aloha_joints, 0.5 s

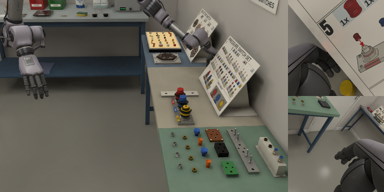R joints -22 12 135 6 -76 9, 350 -300 214, 0 0 -100, 100 0 0, 96, tips 15 -12 123, 26 105 124, 5 106 125, -16 106 122, -40 102 103. L joints -8 44 57 16 -33 61, 314 735 52, 0 0 -100, -50 -87 0, 51, tips 15 -14 125, 23 -80 125, 5 -80 125, -11 -40 66, -27 -38 59. Torso joints 694. Base. Camera 1472 -542 781, -73 48 -49, 55 84 1
[-0.142, 0.771, 0.988, 0.274, -0.579, 1.060, 0.53, 0.015, -0.014, 0.125, 0.023, -0.080, 0.125, 0.005, -0.080, 0.125, -0.011, -0.040, 0.066, -0.027, -0.038, 0.059, -0.376, 0.207, 2.356, 0.112, -1.326, 0.149, 1.00, 0.015, -0.012, 0.123, 0.026, 0.105, 0.124, 0.005, 0.106, 0.125, -0.016, 0.106, 0.122, -0.040, 0.102, 0.103, 0.694, 0.000, 0.000, 0.000]

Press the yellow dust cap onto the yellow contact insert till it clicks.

[-0.047, 0.717, 0.843, 0.253, -0.511, 0.989, 0.41, 0.015, -0.020, 0.125, 0.023, -0.073, 0.125, 0.005, -0.073, 0.125, -0.012, -0.040, 0.066, -0.027, -0.038, 0.059, -0.377, 0.206, 2.357, 0.111, -1.326, 0.149, 1.00, 0.015, -0.012, 0.123, 0.026, 0.105, 0.124, 0.005, 0.106, 0.125, -0.016, 0.106, 0.122, -0.040, 0.102, 0.103, 0.694, 0.000, 0.000, 0.000]
